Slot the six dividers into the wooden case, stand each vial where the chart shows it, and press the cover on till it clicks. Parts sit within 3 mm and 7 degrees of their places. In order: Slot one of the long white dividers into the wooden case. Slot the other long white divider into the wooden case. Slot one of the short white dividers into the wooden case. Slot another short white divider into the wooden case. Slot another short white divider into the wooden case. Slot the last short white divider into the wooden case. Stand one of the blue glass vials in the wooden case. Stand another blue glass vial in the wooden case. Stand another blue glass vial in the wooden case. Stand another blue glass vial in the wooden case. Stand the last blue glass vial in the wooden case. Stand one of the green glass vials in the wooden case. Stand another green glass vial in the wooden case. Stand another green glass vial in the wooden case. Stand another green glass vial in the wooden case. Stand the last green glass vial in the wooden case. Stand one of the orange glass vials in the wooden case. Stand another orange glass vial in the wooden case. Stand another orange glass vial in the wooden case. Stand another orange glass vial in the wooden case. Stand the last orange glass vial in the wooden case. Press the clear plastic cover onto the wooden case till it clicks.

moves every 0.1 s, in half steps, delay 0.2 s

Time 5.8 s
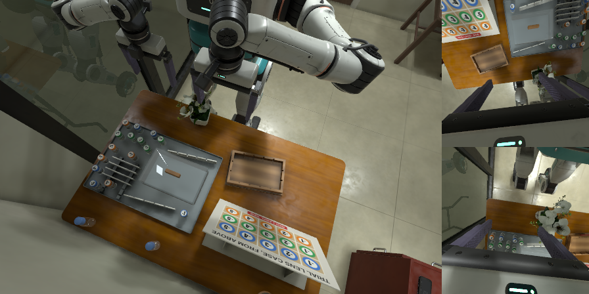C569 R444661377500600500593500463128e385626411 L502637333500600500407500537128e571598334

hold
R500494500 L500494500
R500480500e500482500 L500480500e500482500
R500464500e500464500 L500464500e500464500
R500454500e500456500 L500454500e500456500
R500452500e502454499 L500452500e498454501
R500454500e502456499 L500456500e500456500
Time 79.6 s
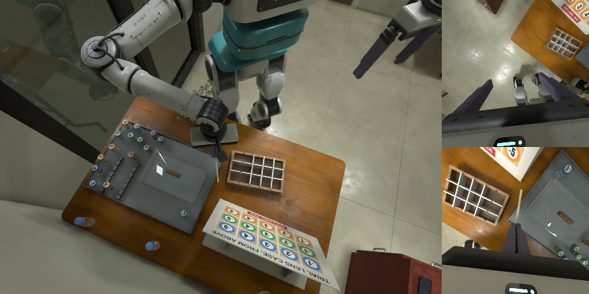C569 R501686318500600499400500494003e432612348 L605622356500600500408500462128e653584405

R585532512500528500500
R566550509499526498500
R538548504499516498500
R514538502499506498500
R503520500
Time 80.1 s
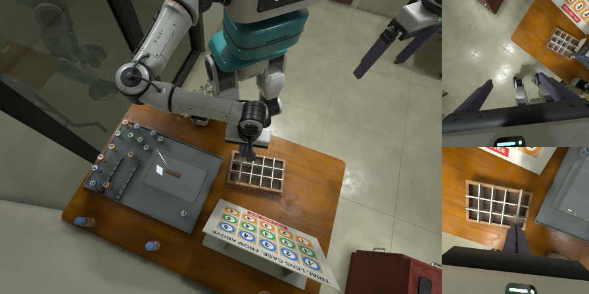C569 R521695320500600499402500518003e448620339 L605622356500600500407500462128e653583405

R500508500
hold
hold
hold
R499508498
R499516498500500503500
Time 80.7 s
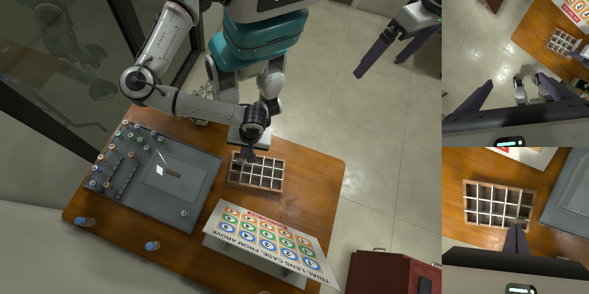C569 R522698320501600499402501519003e449622339 L605622356500600500407500462128e653583405

R500518500
R500514500
R500512500
R500512500
R500512500
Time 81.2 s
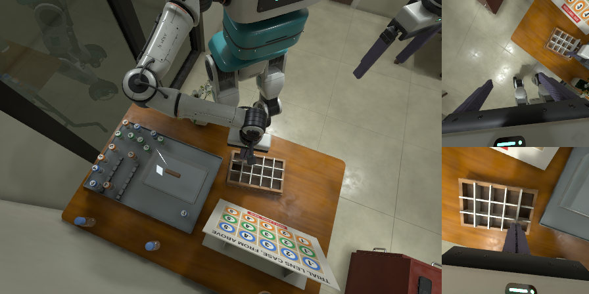C569 R521702320500600499402500519003e450623339 L605622356500600500407500462128e653583405

R500510500
hold
hold
hold
R500512500
R500522500
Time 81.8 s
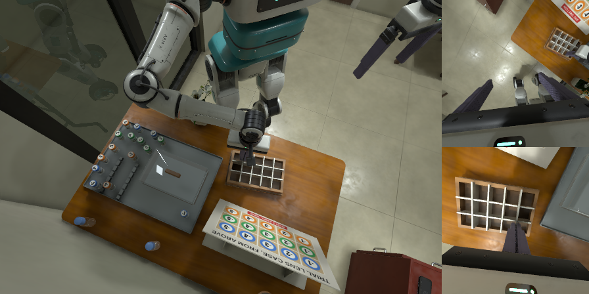C569 R521704320500600499402500519003e450624339 L605622356500600500407500462128e653583405

R500516500
hold
hold
R500502500500500500514
R500502500500500500509
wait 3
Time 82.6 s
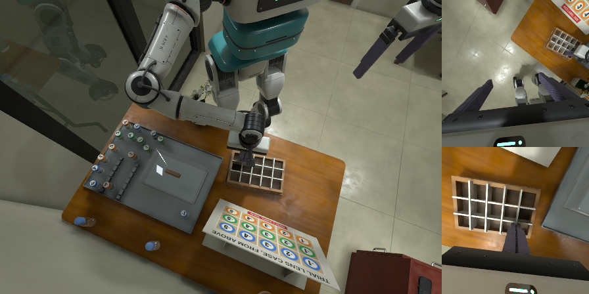C569 R521707320500600499402500519003e450625339 L605622356500600500407500462128e653583405

hold
hold
hold
R500480500500500500520
R497456500
R488436497e484466499
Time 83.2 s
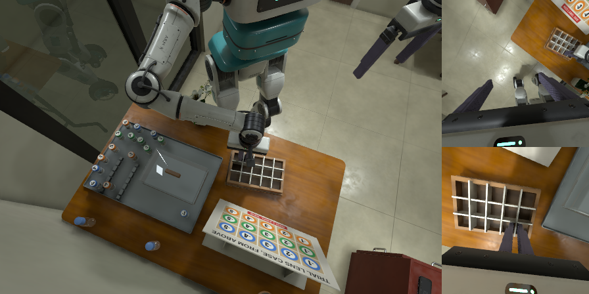C569 R522706320500600499402500519012e450625339 L605622356500600500407500462128e653583405

R474430495498500501500
R443444490
R417464484498500501500
R404482481
R401494481497500500500
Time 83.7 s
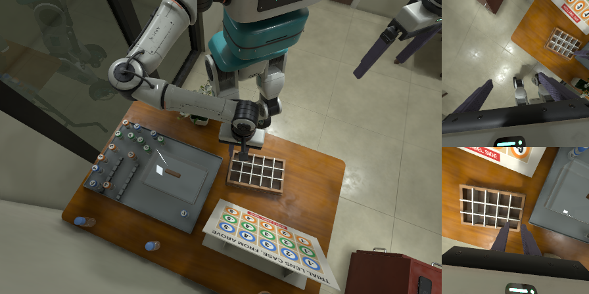C569 R512691318499600497402500519032e443617341 L605622356500600500408500462128e653583405

R401500483
R401500483498500501500
R401500481498500501500
R400502479497500502500
R399500480
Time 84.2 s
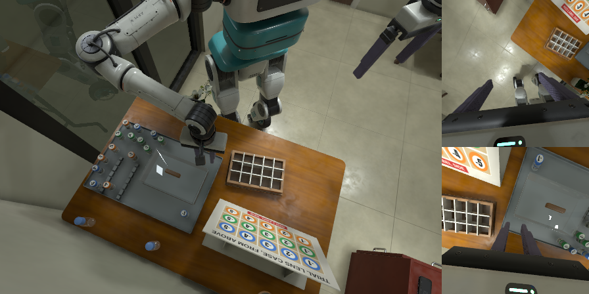C569 R482690312500600495402500519032e422610359 L605622356500600500407500462128e654583405

R400500482497500500500
R401500481497500500500
R401500481497500502500
R400500482497500502500
R400500482
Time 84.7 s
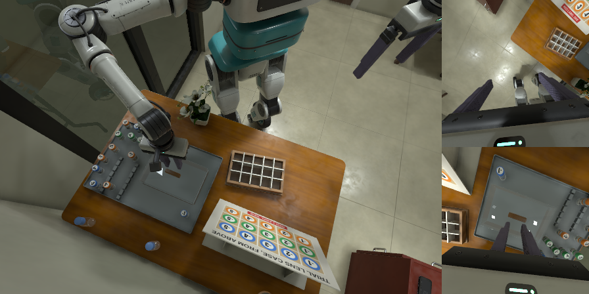C569 R454690307499600493402500518032e413605372 L605622356500600500407500462128e654583405

R401500481496502501500
R401500481
R400500482497500500500
R400500482496500501500
R400500482e497504502
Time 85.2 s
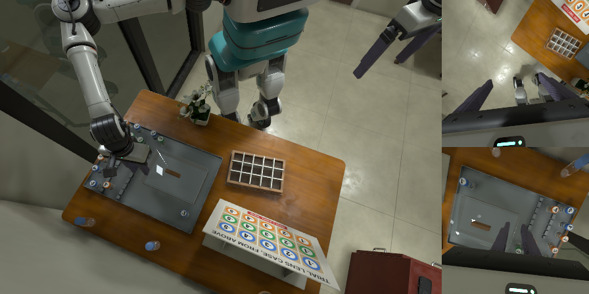C569 R429690302499600490402501519032e411602378 L605622356500600500407500462128e654583405

R401500481497500502500e499508496
R401500481e503508488
R401502481497500502500e507508482
R410512482
R424524484497500502500
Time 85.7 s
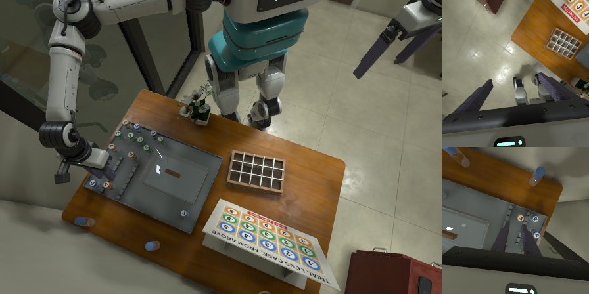C569 R399690296499599488402501519032e411603376 L605622356500600500407500462128e653583405

R451532491
R479532498
R494520499
hold
hold
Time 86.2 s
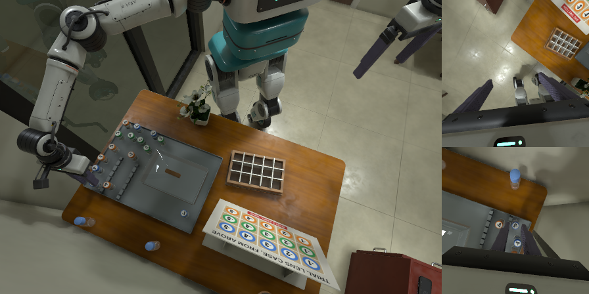C569 R387697294498599486402501519032e414607371 L605622356500600500407500462128e653583405

R500500500
R500502500
R502516499
R502528499
R500530497
R500524500
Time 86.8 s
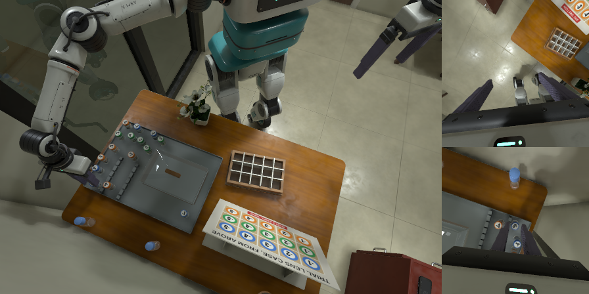C569 R387699294498599486402501519032e415608369 L605622356500600500407500462128e653583405

R500514500
hold
hold
hold
R500500500500500500478
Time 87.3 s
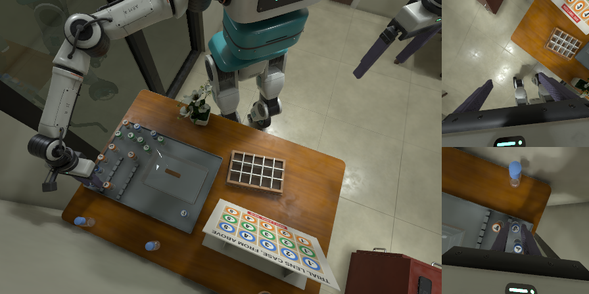C569 R387704294498599486402500519032e416609368 L605622356500600500407500462128e653583405

hold
hold
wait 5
R500478500
R501454502
R508434501
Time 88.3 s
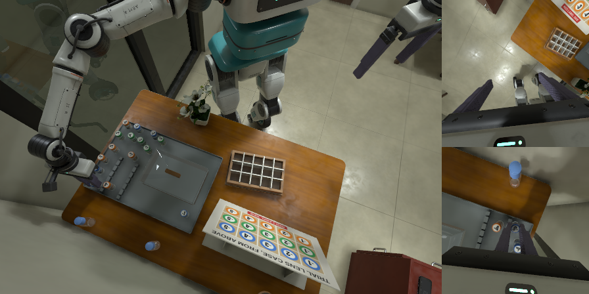C569 R387703294498599486402500519022e415608369 L605622356500600500407500462128e653583405

R523426501
R548430502
R572442504
R589460506
R599478507
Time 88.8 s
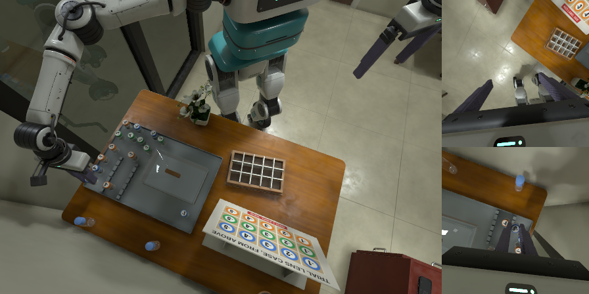C569 R395685294497599486402500519022e411602377 L605622356500600500407500462128e653583405

R604488506
R602490507
R604488506
R604488506
R604490506
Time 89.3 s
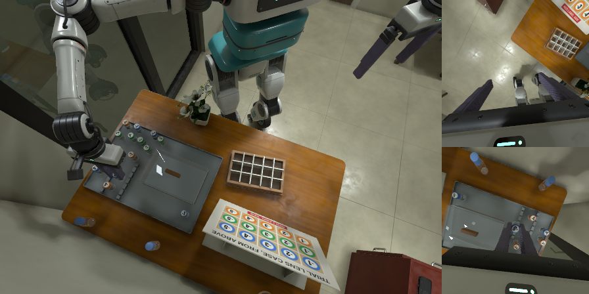C569 R420680296497599486402500519022e410601379 L605622356500600500407500462128e653583405

R604490506
R604490506
R604494506
R604498506e521514455
R602502507e528512450
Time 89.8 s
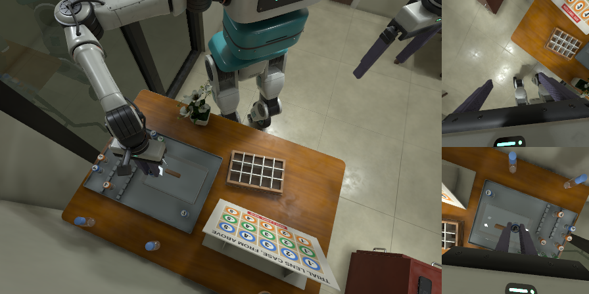C569 R451676298497599486402500519022e414605370 L605622356500600500407500462128e653583405

R602508507e532510446
R602516507e538518447
R602518504e544522445
R602522507e553522444
R601524505e559522445
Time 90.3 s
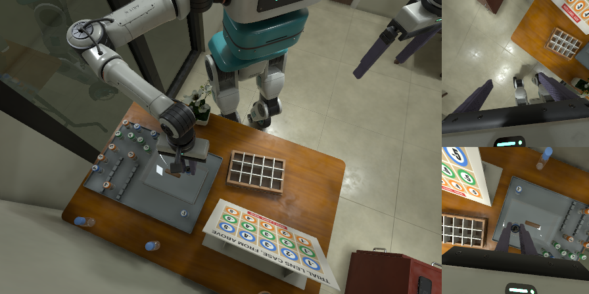C569 R480679300497599486402500519022e425609355 L605622356500600500407500462128e653583405

R599528507e561520448
R591532505
R580538504
R558536505
R534528502
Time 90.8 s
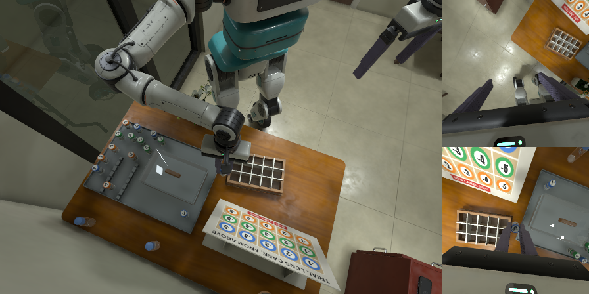C569 R507686302497599486402500519022e442616341 L605622356500600500408500462128e653583405

R516514501
hold
hold
R500500500
R500502500
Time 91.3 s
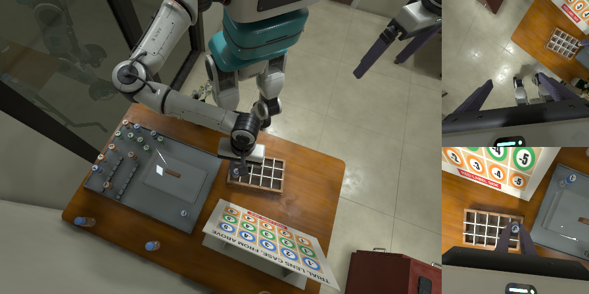C569 R513691302498599486402500519022e445618340 L605622356500600500407500462128e653583405

R502516499
R503530498
R502540499
R500542500
R500534500
R502522499
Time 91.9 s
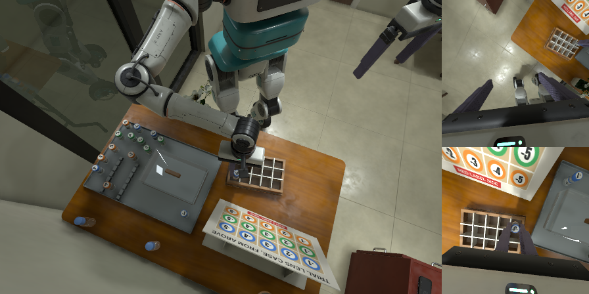C569 R514699302497599486402500519022e447621340 L605622356500600500407500462128e653583405

hold
R500506500
hold
hold
R500508500500500500514
R500508500500500500510
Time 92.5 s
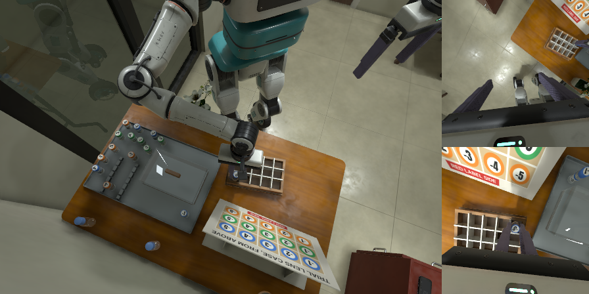C569 R514702302498599486402500519022e447622340 L605622356500600500407500462128e653583405

hold
hold
hold
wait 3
R503484500
R502462499
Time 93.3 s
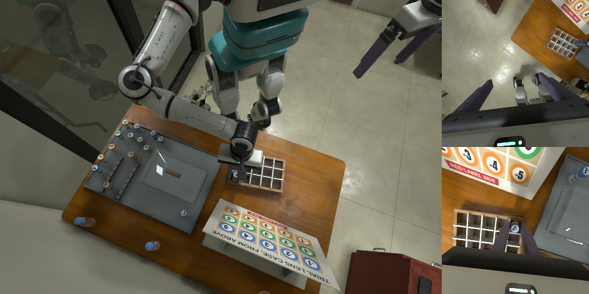C569 R513702302498599486402500519031e447622340 L605622356500600500407500462128e653583405

R494436495502500499500
R482422489503502500500
R463428473504506499500
R442444458506506498500
R429464448509506498500
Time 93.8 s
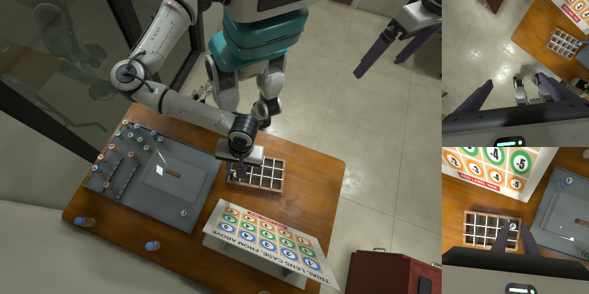C569 R510686299498599488402501521032e444616340 L605622356500600500407500462128e653583405

R424482444507506500500
R420494442506506498500e484488509
R420498442506508498500e491488504
R420500442506508498500
R422500441504506499500
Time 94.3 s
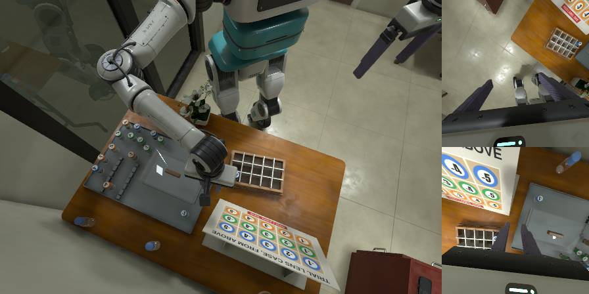C569 R488681283500600495404501527032e439612343 L605622356500600500408500462128e654583405

R425502446504504499500
R434506451504504499500
R455516466
R477524482498502501500
R492518493
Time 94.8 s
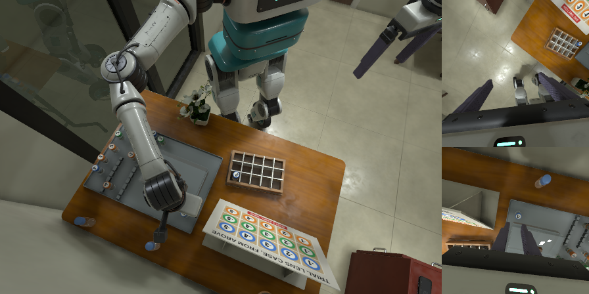C569 R470682270502600501405501531032e443612340 L605622356500600500407500462128e653583405

hold
hold
hold
R499516498
R499534498
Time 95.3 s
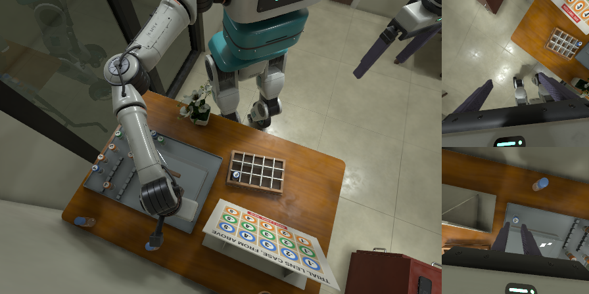C569 R469685269501600500405501532032e443613340 L605622356500600500407500462128e653583405

R500546500501500502500
R500550500
R500552500
R500550500
R502542499
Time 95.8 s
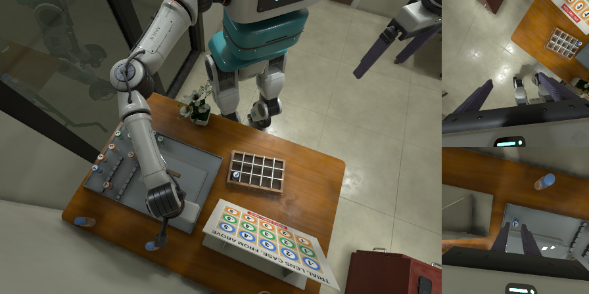C569 R469697269500600500405500532032e446618339 L605622356500600500407500462128e653583405

R500532500
R500516500
R500504500
hold
hold
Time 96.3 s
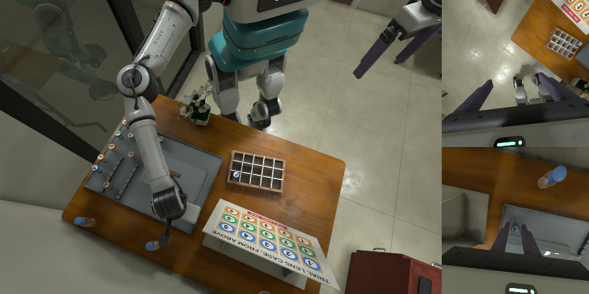C569 R469704269500600500405500532032e447621339 L605622356500600500407500462128e653583405

R500500500498500501478
hold
hold
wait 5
R500478500
R500454500
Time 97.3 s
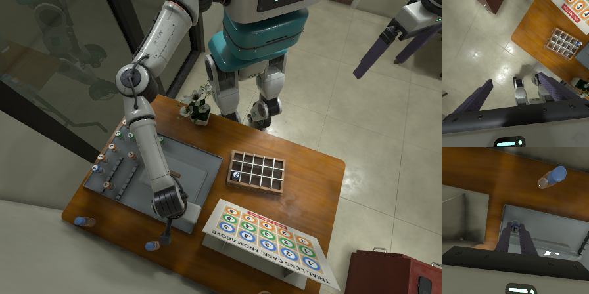C569 R469704269500600499405500532022e447621339 L605622356500600500407500462128e653583405

R500438500
R503432500502500499500
R510434507
R524442519
R550452535
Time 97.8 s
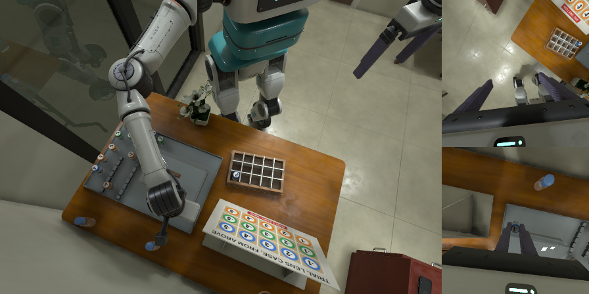C569 R469691269500600499405500532022e444616340 L605622356500600500407500462128e653583405

R574464547
R588478552
R592490551
R597500548e525498484
R599508544
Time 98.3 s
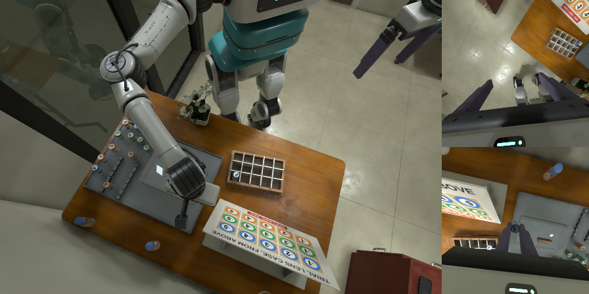C569 R487679280500600499405500532022e442613340 L605622356500600500407500462128e653583405

R599510537
R601512533
R602510527
R604510523
R605512517
